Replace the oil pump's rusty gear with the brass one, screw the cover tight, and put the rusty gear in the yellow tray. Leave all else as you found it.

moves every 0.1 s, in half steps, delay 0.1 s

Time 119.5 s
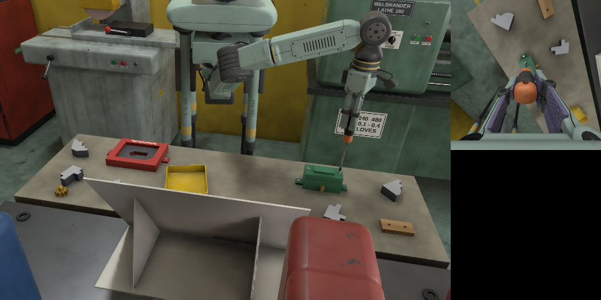C532 R590613472500600500439500420031e510586498

R502498501500622500500e502500501
R502500501500620500500e502500501
R501500498500618500500e502500499
R501500498500620500500e502502499
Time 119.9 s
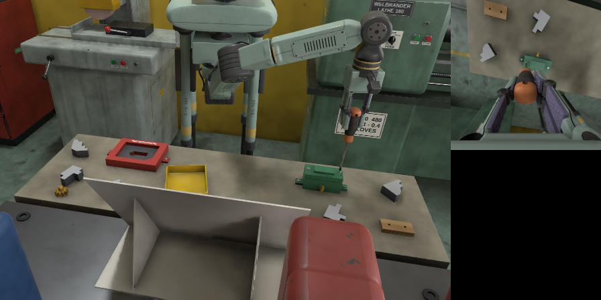C532 R590613473500600500400500506031e511586498

R501500498500622500500e502500501
R500500500500622500500e502500501
R500500500500614500500e500500500
R499506498500572500500
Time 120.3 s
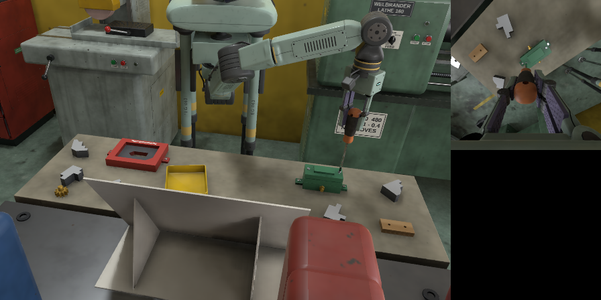C532 R591614472500600500441500581031e511586498

R499510498500520500500
R500508500500458500500
R501508502499408502500
R502508501499384502500
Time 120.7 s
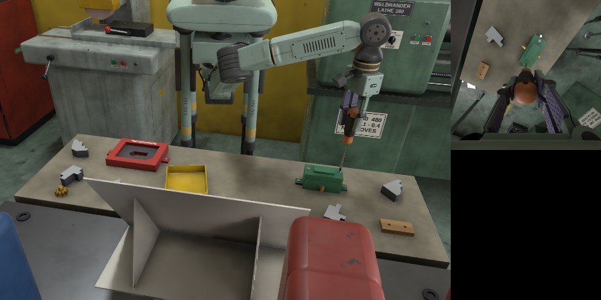C532 R590614472501600500458501591031e510587498

R500506500502380501500
R498506499502378501500
R498508499502380501500
R498506499500380500500
